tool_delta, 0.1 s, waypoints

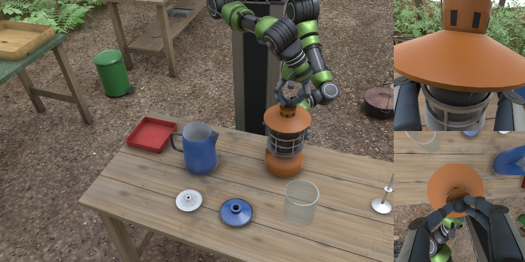R 226 696 891, -12 99 4, -93 -13 34, 17, tips 0 -18 144, 12 17 146, -12 17 146. L 225 818 895, -53 9 -85, -85 -1 53, 126, tips 0 75 145, 12 -74 147, -12 -74 146. Base. Camera 1002, -7 66 74, 99 11 0

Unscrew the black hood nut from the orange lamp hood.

R499503500501515381486t500525488i500481492m500480492 L500501500t500500500i500500500m500500500 B500500500
